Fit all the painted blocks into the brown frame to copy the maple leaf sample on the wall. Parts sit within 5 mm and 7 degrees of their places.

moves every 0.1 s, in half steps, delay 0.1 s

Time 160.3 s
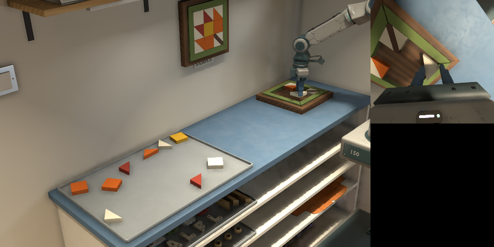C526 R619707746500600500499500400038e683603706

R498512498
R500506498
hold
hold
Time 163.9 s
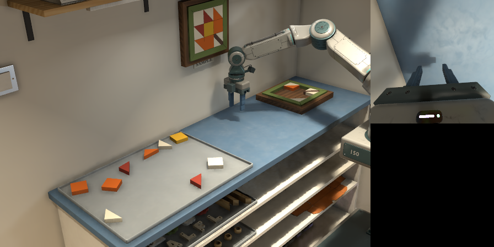C526 R542707716500600500570500429052e626629705

R455502482500492502500
R476500491
R491500497500498500500
hold
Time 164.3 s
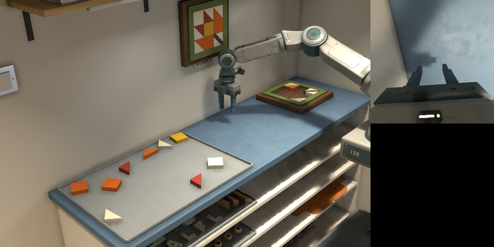C526 R535708713500600500573500432052e621632702

hold
hold
B505500500
B513500500
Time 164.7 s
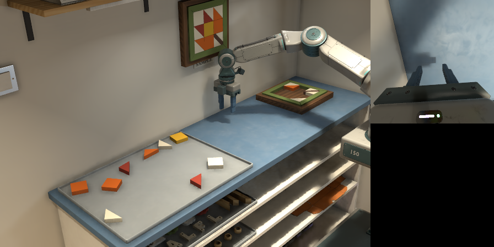C526 R535707713500600500573500432052e621632702

B523500500
B533500500
B542500500
B550500500
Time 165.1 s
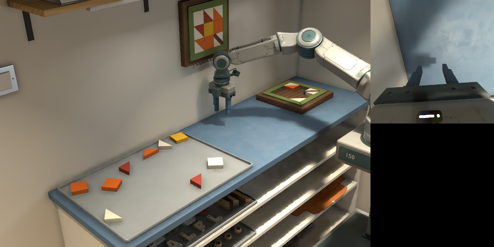C526 R526707705500600500573500432052e612632693

B557500500
B564500500
B568500500
B571500500
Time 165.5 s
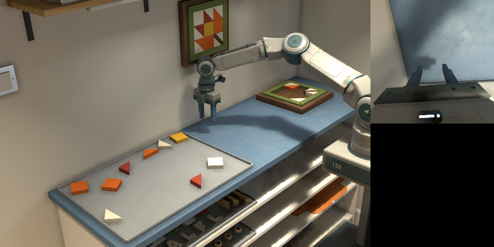C526 R508707687500600500573500432052e594632676

B573500500
B574500500
B574500500
B571500499
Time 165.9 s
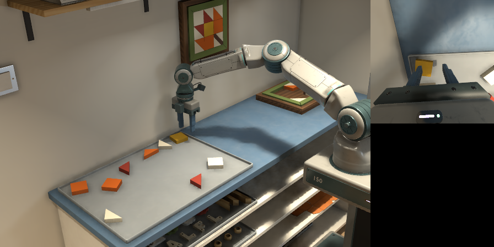C526 R484707664500600500573500432052e572632655

B568500499
B563500499
B557500500
B549500500
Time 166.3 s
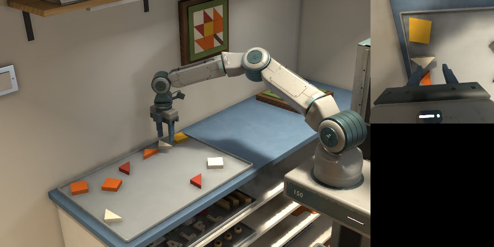C526 R467708649500600500573500431052e553632637

B541500500
B533500500
B523500500
B513500500
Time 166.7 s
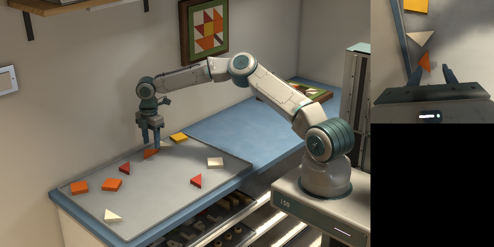C526 R457708638500600500573500432052e543632628

hold
hold
hold
hold
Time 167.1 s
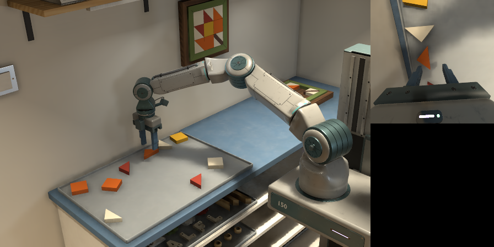C526 R457707638500600500573500431052e542632627

hold
R494506517
R489516532
R488534538500498500500
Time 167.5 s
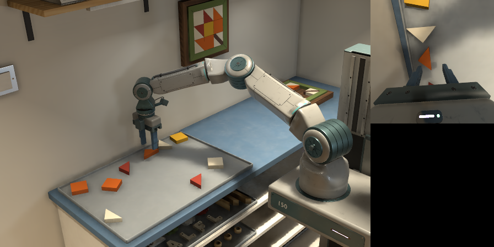C526 R455710642500600500573500432052e541634627

R488546530
R493540519
R497526507
R500512500
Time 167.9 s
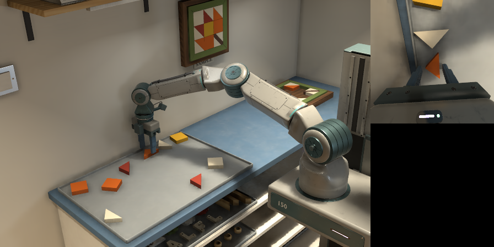C526 R454716646500600499573500432052e538641627

hold
hold
hold
R502498500500500500482
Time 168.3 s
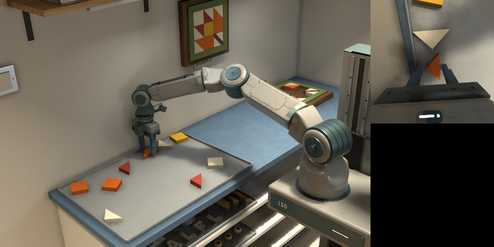C526 R454717646500600500573500432052e538641627

hold
hold
hold
hold
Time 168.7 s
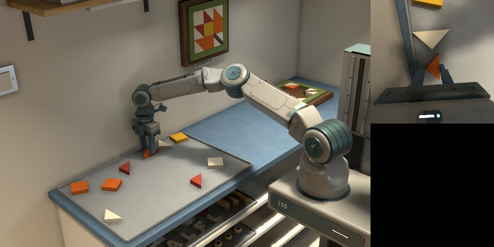C526 R454717646500600500573500432038e538641627

Re495490493
hold
Re492482487
R500490500
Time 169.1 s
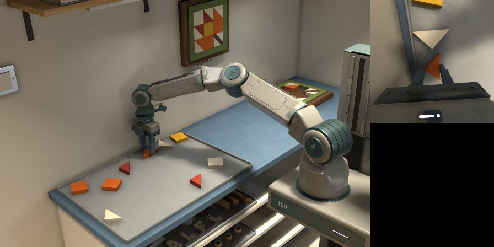C526 R454717646500600500573500432038e538639626

R500470500
R518454497500502500500
R544442497
R576448519500510500500e568430522
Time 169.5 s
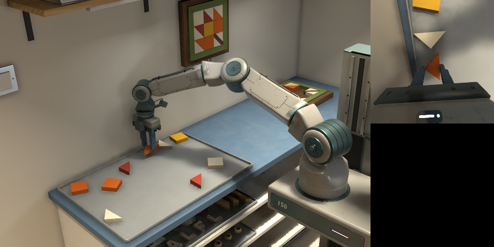C526 R459707645500600500573500431038e542631626

R596466550500518500500
R612488570500526498500e598466544
R620496569498532498500
R624498560498536500500
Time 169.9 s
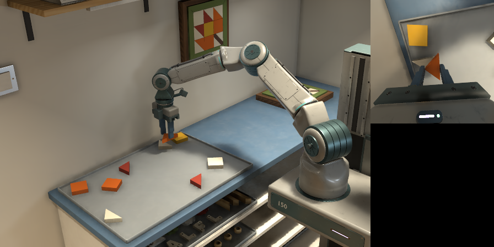C526 R479705657500600500560500420038e561622634

R626498556500538500500
R628498556500538500500
R626500556500540498500
R626500556500540498500
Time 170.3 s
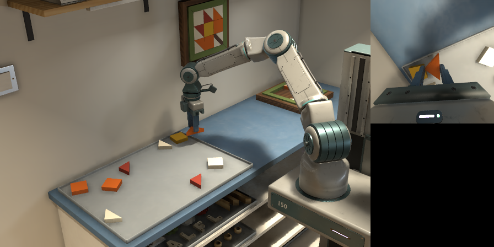C526 R505704669500600500537500407038e581614637

R626500556500538498500
R628498556500536500500e580474492
R628498556500534500500e585488497
R615498552500528500500e583500500
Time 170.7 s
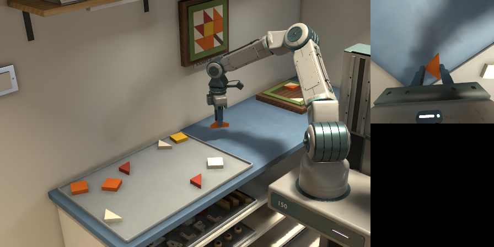C526 R534704682500600500509500400038e598610636

R602502545500522500500e558494493
R578502535500514500500e524480484
R554498524500510498500e504476483
R530498514e497486490
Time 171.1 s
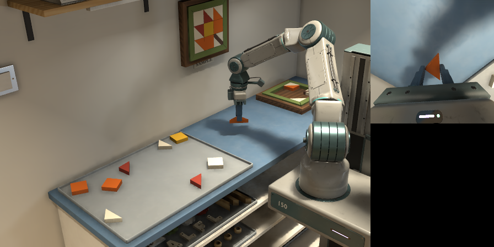C526 R548704688500600500499500400038e606607634

hold
hold
hold
hold
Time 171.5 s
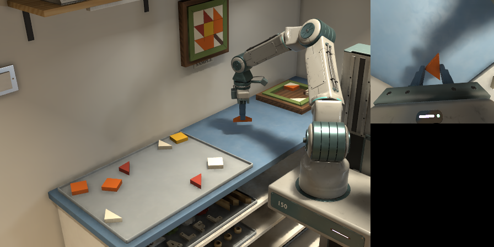C526 R549704688500600500499500400038e605607633

R500500500e493494495
Re480486491
Re474482488
hold
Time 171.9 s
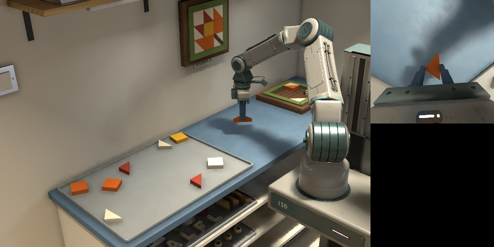C526 R549704688500600500499500400038e602604632

hold
hold
hold
B495500500
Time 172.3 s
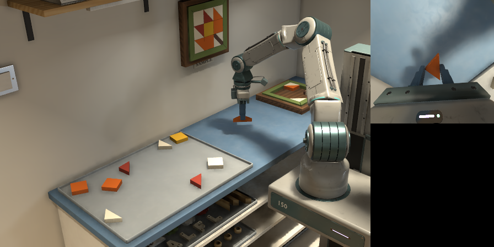C526 R549704688500600500499500400038e601604632

B486500500
B475500500
B464500500
B455500500
